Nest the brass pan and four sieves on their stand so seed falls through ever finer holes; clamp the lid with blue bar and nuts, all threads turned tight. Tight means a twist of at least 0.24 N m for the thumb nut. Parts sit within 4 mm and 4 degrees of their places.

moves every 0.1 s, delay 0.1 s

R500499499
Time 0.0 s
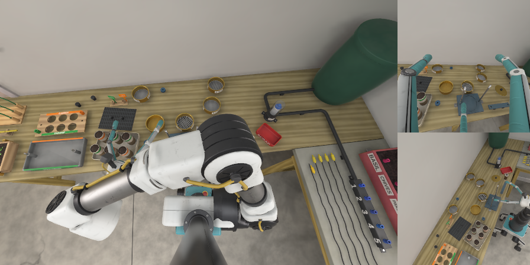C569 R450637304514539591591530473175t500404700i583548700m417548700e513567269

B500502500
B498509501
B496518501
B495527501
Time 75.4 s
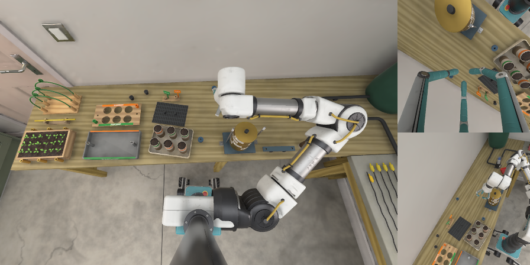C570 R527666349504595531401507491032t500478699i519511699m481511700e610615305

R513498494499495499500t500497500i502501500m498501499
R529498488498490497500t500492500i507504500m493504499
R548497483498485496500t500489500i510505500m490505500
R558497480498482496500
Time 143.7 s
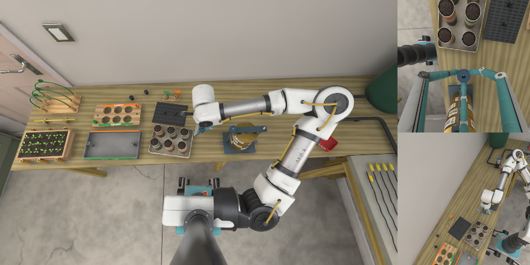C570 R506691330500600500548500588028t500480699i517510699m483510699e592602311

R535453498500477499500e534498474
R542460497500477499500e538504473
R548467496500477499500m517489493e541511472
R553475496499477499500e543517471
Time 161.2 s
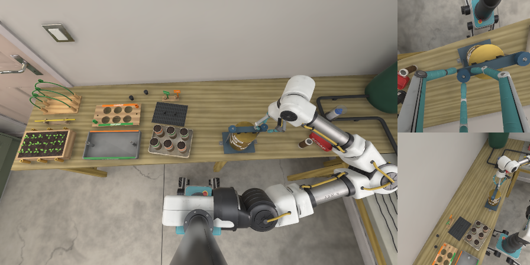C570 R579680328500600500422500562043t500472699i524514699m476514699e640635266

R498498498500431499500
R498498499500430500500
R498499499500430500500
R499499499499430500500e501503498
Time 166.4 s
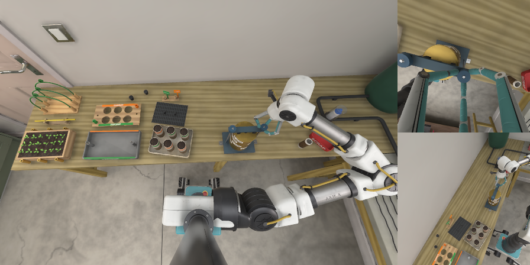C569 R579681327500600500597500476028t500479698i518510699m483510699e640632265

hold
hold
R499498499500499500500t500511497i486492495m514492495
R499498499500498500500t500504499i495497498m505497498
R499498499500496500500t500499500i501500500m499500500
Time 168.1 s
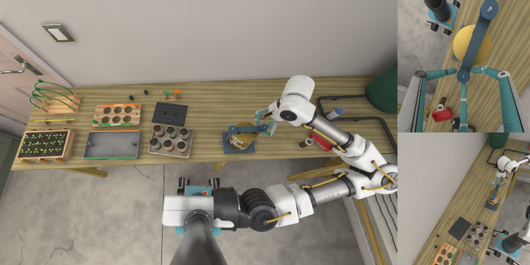C570 R579681327500600500504500600042t500473699i524513699m476514699e640634265

R499498499500430500500
R498499499500430500500
R499499499500431499500e501503498
R498499499500431500500t500499500
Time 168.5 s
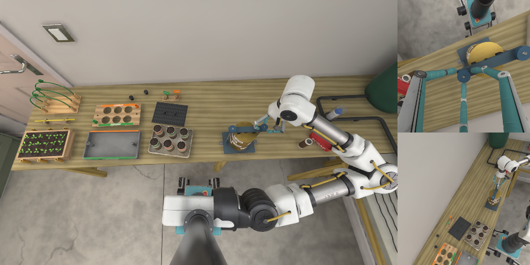C570 R579681328500600500428500570042t500473699i524513699m476514699e640635266

R498499498500431500500
R498498499500431500500
R499499499500430500500e501503498
R499498499500430500500
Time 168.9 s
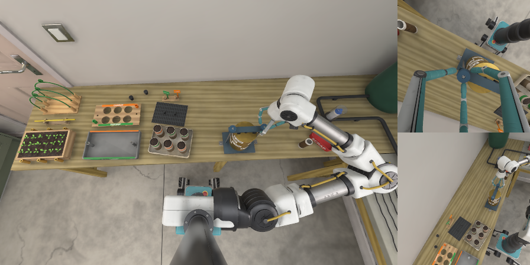C570 R579680327500600500400500495043t500472699i524513699m476514699e640636266

R499499499500430500500
R499499499501431500500
R499499499501431500500
R499499499500431500500e501502497
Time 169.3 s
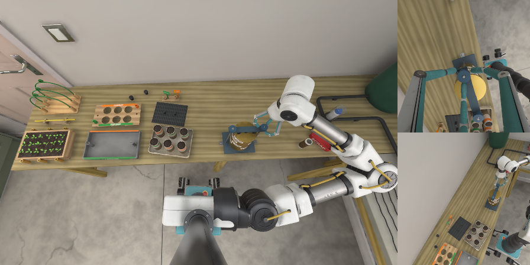C570 R579681327500600500437500423043t500472699i524513699m476514699e640637267

R499498499500431499500
R498499499500430499500
R498498499500430500500
R499499498500430500500
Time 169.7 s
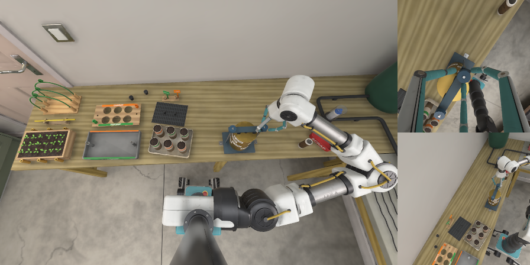C570 R579681327500600500514500401043t500472699i524513699m476514699e640637267

R499499499500435500500
R499499499500454500500e501502497
R498498499500476500500
hold
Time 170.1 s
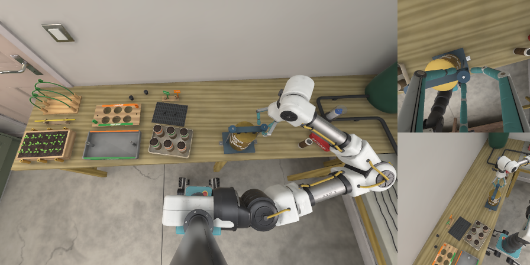C570 R579681327500600500574500433043t500472699i524513699m476514699e640638268

hold
R499499499
Rt500501500i498499500m502499500
R499499499500501500500t500507500i496498500m504498500
R499499499500502500500t500510500
R499499499500504500500t500503500i496498500m504498500
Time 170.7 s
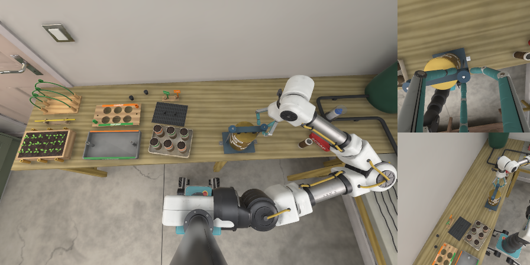C570 R579681327500600500576500435041t500473699i523513699m477513699e640638268

R499499499500508500500i496498500m504498500
R499499498500527500500t500498500i496498500m499500500
R498499499501547500500t500505499i494497498m506496498
R498499499501562500500t500510498i489495496m511493496
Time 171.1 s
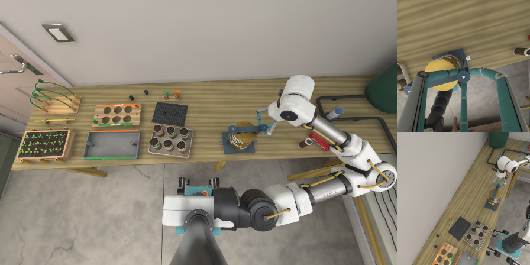C570 R579681327500600500568500427032t500477699i519510700m481512700e640638268

R498499499500568500500t500508498i490496497m510493497e501498495
R498498499500569500500t500508498i488494496m511492496
R498498499500570500500t500510497i486493495m513490495
R498499499500569500500
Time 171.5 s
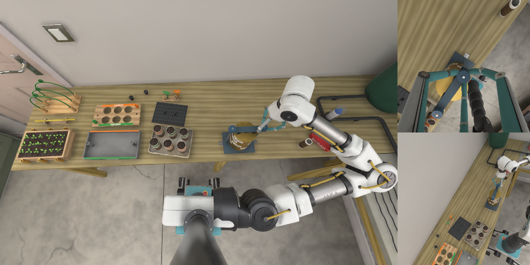C570 R579681327500600500498500400029t500480699i518510699m482512699e640637267

R499498499500570500500m512491496
R499498499500570500500t500511497i484492494m514489495e501498495
R498498499500570500500
R498498499500569500500t500510498i487493496m512491496
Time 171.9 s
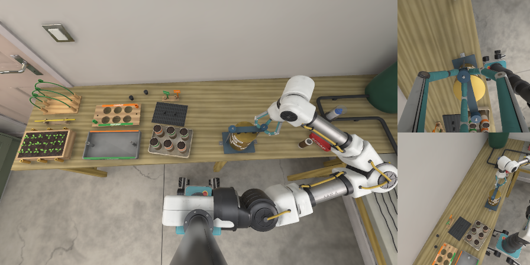C570 R579681327500600500425500434028t500480699i518510699m482512699e640637267

R498498499500569500500
R499498499500569500500e501498495
R499498499500570500500
R499499499500570500500t500510497
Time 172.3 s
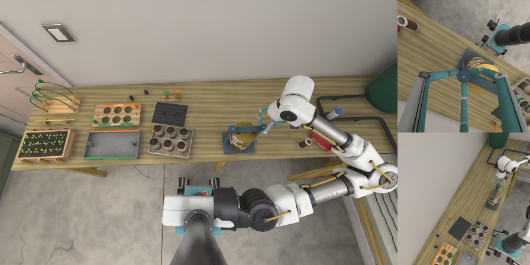C570 R579681327500600500401500510028t500480699i518510699m482512699e640636266

R499499499500570500500i486493495
R499499499500570500500
R499498499500570500500t500511497i485492495m513490496e501499495
R499498499500569500500t500510497i486493496m512490496
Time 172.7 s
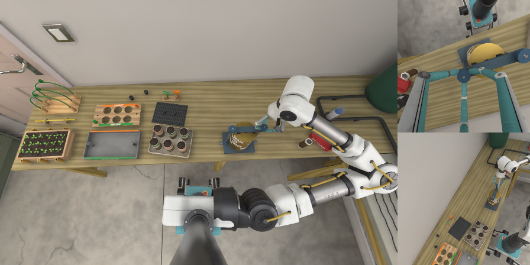C570 R579681327500600500441500581028t500480699i518510699m482512699e640635266

R499498499500569500500
R499499499501569500500i486493495
R499499499501570500500e501499495
R499499499500570500500
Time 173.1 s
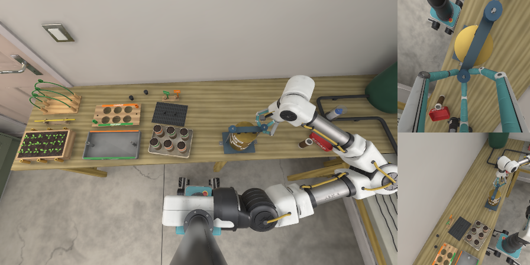C570 R579681327500600500519500598028t500480699i518509699m482512699e640634265

R499499499500570500500m512491495
R499499499500570500500t500511496i485493495m513490495
R499498499500569500500t500510497i487494496m512491496e501500496
R499498499500569500500t500512497i485492495m514490495
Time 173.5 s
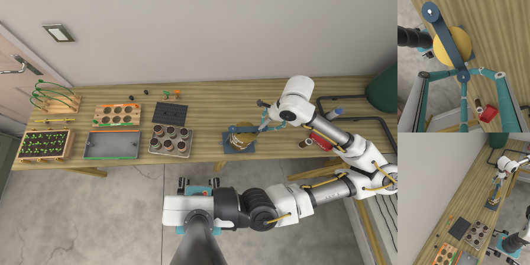C570 R579681328500600500586500552028t500480699i518509699m482511699e640633265

R498498499500566500500t500510497i487494496m512491496
R498498499501547500500
hold
hold
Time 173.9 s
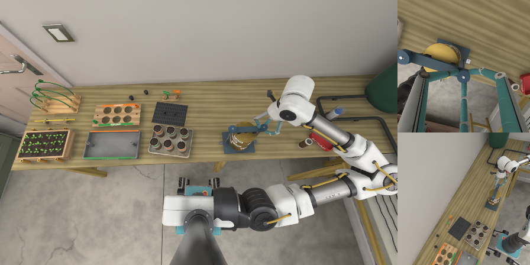C570 R579681328500600500598500478028t500480699i517510699m482512699e640633265

hold
hold
hold
Ri488492495m513491495
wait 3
Rt500505499i494496498m507496498
R498497499500498500500t500499500i500500501m500500501
R498497499500497500500i501500500m499500500
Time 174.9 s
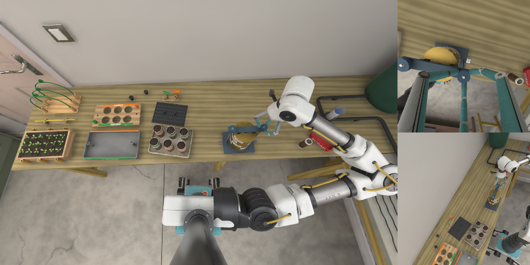C570 R579681328500600500596500473029t500480699i518510699m482512699e640633265

R498498499500492499500t500498500i501500500m499500500
R499499498500474499500t500498500i501500499m499501499e501500496
R499499498500453500500t500497500i502501499m498501499
R499498499500438500500t500497500i504501500m497502500
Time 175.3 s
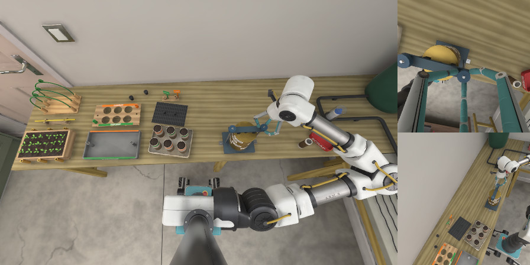C570 R579681328501600500599500483033t500477699i519512699m480513700e640632265

R499499499500432500500i503501500
R499499499500431500500t500498500i502501500m498500500
R498499499500430500500i501501500e501504498
R498499499500430500500t500498500i501501500m499500500
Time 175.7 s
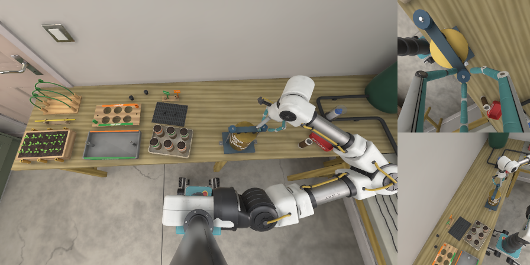C570 R579681328500600500583500556040t500474699i523513699m477514699e640633265

R498498499500430499500
R499499499500431499500
R499499499500431499500
R499499499499431500500e502504497
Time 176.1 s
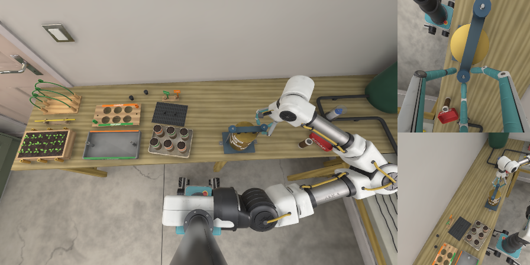C570 R579681327500600500514499599042t500472699i524514699m476514699e640634265

R499498499500430500500
R499498499500430500500
R499499499500430500500
R499499498500431499500e501503498
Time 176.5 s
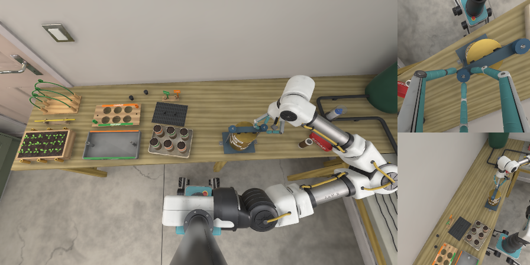C570 R579680327500600500436500577042t500472699i524514699m476514699e640635266

R498499499500431499500
R498499499500431499500
R498499499500430500500
R499499499500430500500
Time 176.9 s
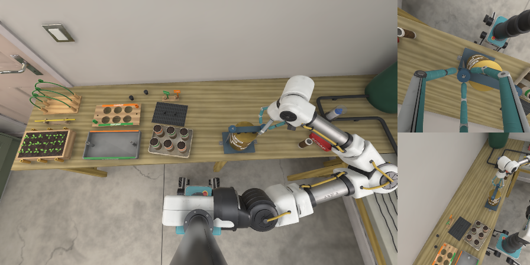C569 R579681328500600500400500505042t500472699i524514699m476514699e640636266

R499498499500430500500e501504498
R499498498500431500500
R499498499500431500500
R499499499500431500500e501504498
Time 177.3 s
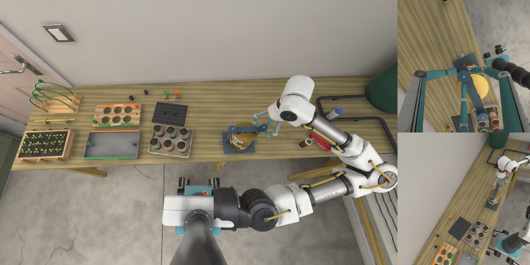C570 R579681328500600500429500430042t500472699i524514699m476514699e640637267

R499499499500430499500
R498499499500430499500
R498499499500430500500e502503496
R499499499500431500500
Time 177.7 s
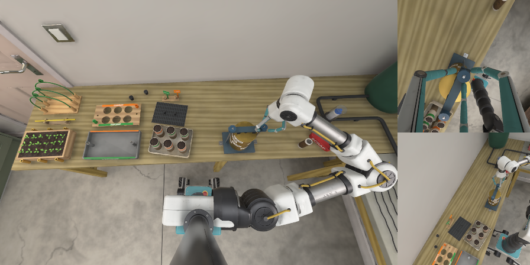C570 R579681328500600500504500400042t500472699i524514699m476514699e640638268

R499498499500435500500
R499498498500454500500
R498499499500476500500
hold
